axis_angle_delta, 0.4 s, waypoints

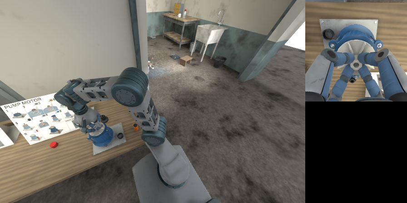R 419 330 182, 0 1 -100, 69 72 1, 17, tips 0 -17 157, 18 0 157, 0 18 157, -18 0 157. Base. Camera 13 132 734, 62 -27 -74, -39 -92 0

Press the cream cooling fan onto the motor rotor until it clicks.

rotation: 0.27 0.18 -0.94 0.5; gripper: 3.0; thumb: 0.0 -0.8 0.0; index: 0.8 0.0 0.0; middle: 0.0 0.8 0.0; ring: -0.8 0.0 0.1
